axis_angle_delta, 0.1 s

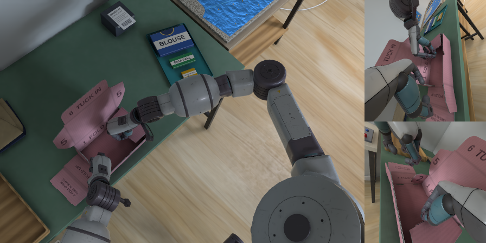R 757 -7 59, 0 0 -100, 68 73 0, 0, tips 22 50 152, 26 64 155, 9 54 89. L 701 177 117, 36 25 -90, -63 78 -4, 22, tips 24 -27 133, 25 -85 135, 8 -54 92. Base. Camera 312 320 1509, 20 -35 -91, -71 -70 11

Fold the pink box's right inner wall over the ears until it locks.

right position: 0.0 0.0 0.0; rotation: 0.98 0.13 0.14 0.1; thumb: 0.0 0.1 -0.1; index: 0.0 -0.2 -0.1; middle: 0.0 0.0 -0.4
left position: 3.0 -1.5 0.5; rotation: 0.54 -0.12 -0.83 15.0; gripper: 1.7; thumb: 0.0 -0.5 0.0; index: 0.0 0.1 0.0; middle: 0.0 0.0 0.1
base: 0.0 0.0 0.0
